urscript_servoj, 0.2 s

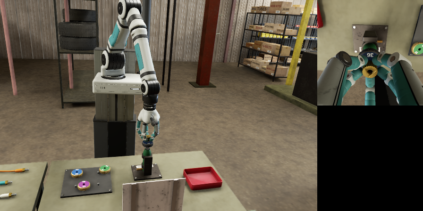R joints -26 30 118 0 31 161, 472 202 205, 0 0 -100, -70 -72 0, 25, tips 0 -21 147, 20 -7 147, 12 16 147, -12 17 147, -20 -6 147. Torso joints 892. Base. Camera 1567 128 786, -93 10 -35, 8 99 6
servoj([-0.4544, 0.5322, 2.0647, -0.0035, 0.5407, 2.8024])
rq_move(214)
set_thumb([0.000, -0.021, 0.147])
set_index([0.020, -0.007, 0.147])
set_middle([0.012, 0.016, 0.147])
set_ring([-0.012, 0.017, 0.147])
set_little([-0.020, -0.006, 0.147])
set_torso([0.892])
set_base([0.000, 0.000, 0.0000])

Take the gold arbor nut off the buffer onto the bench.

servoj([-0.4550, 0.5334, 2.0624, -0.0039, 0.5427, 2.6724])
rq_move(241)
set_thumb([0.000, -0.022, 0.147])
set_index([0.016, -0.005, 0.147])
set_middle([0.011, 0.015, 0.147])
set_ring([-0.009, 0.013, 0.147])
set_little([-0.015, -0.005, 0.147])
set_base([0.000, 0.000, 0.0001])
